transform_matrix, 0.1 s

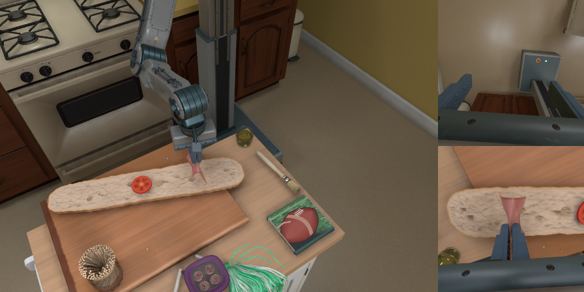R 584 -490 137, 1 0 -100, -29 -96 0, 4. L 450 378 465, 0 0 -100, 0 -100 0, 110. Camera 1135 -747 899, -55 33 -76, 53 85 -1
right matrix: 0.956 -0.294 0.010 0.584 -0.294 -0.956 0.001 -0.490 0.009 -0.004 -1.000 0.137; gripper: 0.004
left matrix: 1.000 0.000 -0.002 0.450 0.000 -1.000 0.000 0.378 -0.002 0.000 -1.000 0.465; gripper: 0.110

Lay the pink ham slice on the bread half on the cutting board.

right matrix: 0.939 -0.343 0.005 0.574 -0.343 -0.939 -0.001 -0.499 0.005 0.000 -1.000 0.137; gripper: 0.006
left matrix: 1.000 0.000 -0.001 0.450 0.000 -1.000 0.001 0.378 -0.001 -0.001 -1.000 0.465
